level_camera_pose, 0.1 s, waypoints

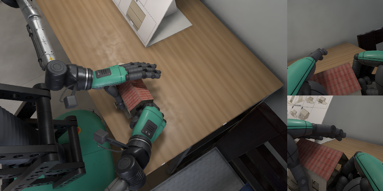R -28 647 255, -22 76 61, 66 -34 67, 0, tips 21 44 81, 19 41 121, 6 43 74, -10 40 66, -22 39 60. L -45 618 281, 52 82 -22, -80 39 -44, 96, tips 15 2 124, 27 -140 99, 5 -145 108, -16 -145 97, -38 -123 85. Base. Camera 659, -3 91 42, 100 3 0
R493662314478576561566466567000t500500500i500500500m500500500r500500500l500500500 L489655320552582478420539456096t500500500i500500500m500500500r500500500l500500500 B500500500

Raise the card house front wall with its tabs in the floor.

R493664313477577560565467568000i500498499r500499500 L487652319554582482421542456096t500498500i501498497m500495496r499500501 B499500500
